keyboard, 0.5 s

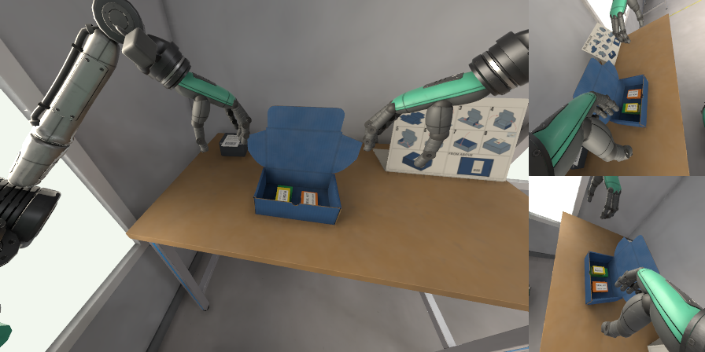R 240 175 289, 0 100 1, -71 -1 71, 70, tips 15 4 124, 21 89 126, 4 89 125, -12 90 122, -28 92 108. L -90 176 345, 0 100 0, -91 0 -41, 70, tips 15 -4 124, 21 -89 125, 4 -89 125, -12 -90 122, -27 -89 109. Base. Camera 459, -1 62 78, 100 2 0

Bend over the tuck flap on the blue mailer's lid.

R> r7 w1 L> r7 w2
